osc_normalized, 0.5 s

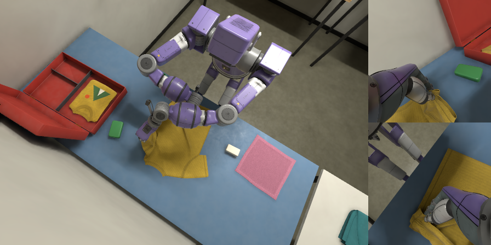R 312 -122 832, -11 -78 -61, -13 62 -77, 0, tips 15 41 125, 21 53 126, 4 49 126, -12 47 122. L 625 -176 915, 0 -14 -99, -99 14 -2, 0, tips 15 -40 124, 22 -51 126, 3 -48 126, -13 -47 122. Base. Camera 777 87 1899, -31 -11 -94, -53 84 8

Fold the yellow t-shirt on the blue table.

[-0.006, 0.005, -0.001, -0.013, -0.062, 0.035, 1.00, 0.000, 0.000, 0.000, 0.000, 0.000, 0.000, 0.000, 0.000, 0.000, 0.000, 0.000, 0.000, 0.001, 0.085, 0.078, -0.152, 0.000, 0.093, 0.99, 0.000, 0.000, 0.000, 0.000, 0.000, 0.000, 0.000, 0.000, 0.000, 0.000, 0.000, 0.000, 0.000, 0.000, 0.000]
